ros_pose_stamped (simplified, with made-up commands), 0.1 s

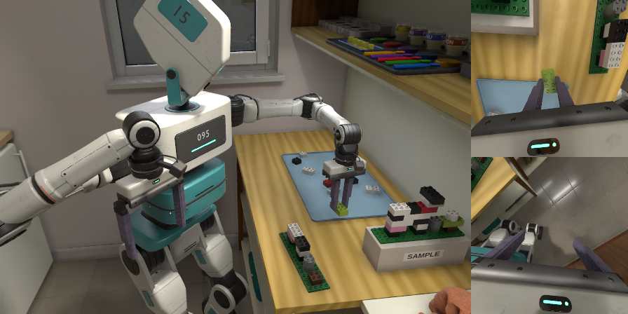R 278 -290 262, 0 0 -100, 0 -100 0, 128. L 454 311 92, 0 0 -100, -54 -84 0, 30. Base. Camera 822 -655 775, -58 68 -45, 77 64 -2
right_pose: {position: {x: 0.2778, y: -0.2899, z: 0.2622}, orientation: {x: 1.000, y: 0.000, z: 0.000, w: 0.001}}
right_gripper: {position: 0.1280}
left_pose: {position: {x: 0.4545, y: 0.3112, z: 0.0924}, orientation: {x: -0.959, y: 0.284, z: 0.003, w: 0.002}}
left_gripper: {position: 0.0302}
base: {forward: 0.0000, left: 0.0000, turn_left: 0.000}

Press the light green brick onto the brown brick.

right_pose: {position: {x: 0.2780, y: -0.2901, z: 0.2624}, orientation: {x: 1.000, y: 0.000, z: 0.000, w: 0.000}}
left_pose: {position: {x: 0.4704, y: 0.2482, z: 0.0954}, orientation: {x: -0.956, y: 0.292, z: 0.000, w: -0.002}}
left_gripper: {position: 0.0202}
